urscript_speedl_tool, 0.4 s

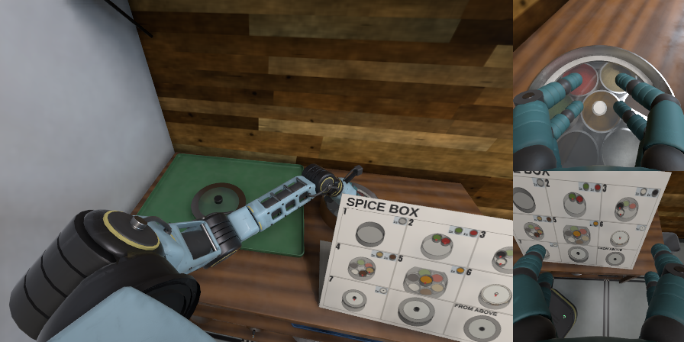R 416 339 50, 12 67 73, 99 -4 -13, 112, tips 19 -66 131, 19 66 131, -19 66 131, -19 -66 131. L 321 558 484, 72 64 26, 34 0 -94, 35, tips 19 26 131, 19 -25 131, -19 -26 131, -19 26 131. Base. Head 45 42. Camera 635, 0 67 74, 100 0 0

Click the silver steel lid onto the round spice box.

speedl(in_tool([0.000, 0.000, 0.000, 0.00, 0.00, 0.00]), a=5) # right
rq_move(0) # right
set_thumb([0.000, 0.000, 0.000]) # right
set_index([0.000, 0.000, 0.000]) # right
set_middle([0.000, 0.000, 0.000]) # right
set_ring([0.000, 0.000, 0.000]) # right
speedl(in_tool([0.046, -0.048, -0.084, 0.12, 0.00, -0.10]), a=5) # left
rq_move(174) # left
set_thumb([0.000, 0.000, 0.000]) # left
set_index([0.000, 0.000, 0.000]) # left
set_middle([0.000, 0.000, 0.000]) # left
set_ring([0.000, 0.000, 0.000]) # left
set_base([0.000, 0.000, 0.000])
set_head([0.00, 0.00])
